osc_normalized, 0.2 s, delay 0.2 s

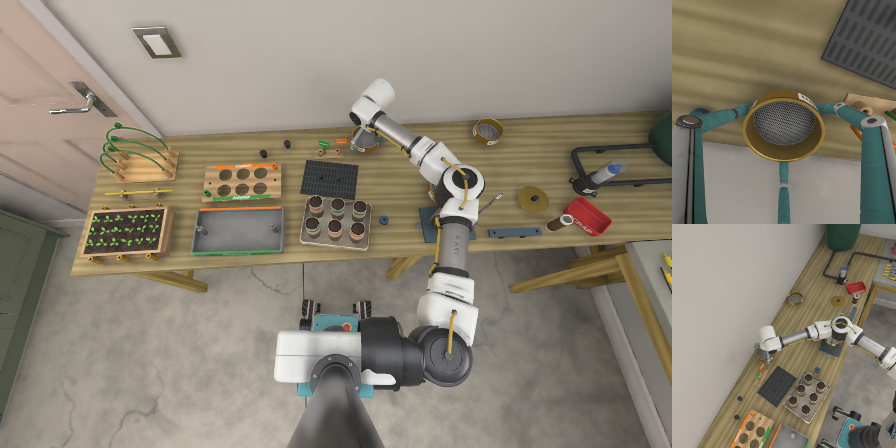R 800 -104 41, 24 3 -97, 27 96 10, 110, tips 0 -61 199, 53 30 199, -54 31 199. Base. Camera 78 -4 960, 36 1 -93, 2 -100 0

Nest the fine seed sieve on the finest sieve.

[-0.208, 0.007, 0.204, 0.001, -0.002, -0.058, -0.09, 0.000, 0.000, 0.000, 0.000, 0.000, 0.000, 0.000, 0.000, 0.000, 0.000, 0.000, 0.000]
